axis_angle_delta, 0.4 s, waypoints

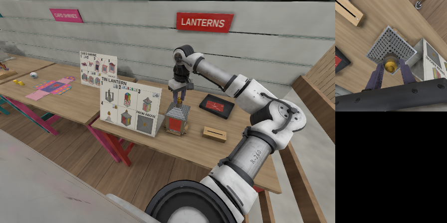R 695 164 1026, 0 1 -100, -84 54 0, 37. Base. Camera 244 33 1406, 64 28 -71, 40 -92 0

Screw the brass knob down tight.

position: 0.0 0.0 0.0; rotation: -0.42 -0.11 -0.90 0.3; gripper: 0.0
base: 0.0 0.0 0.0
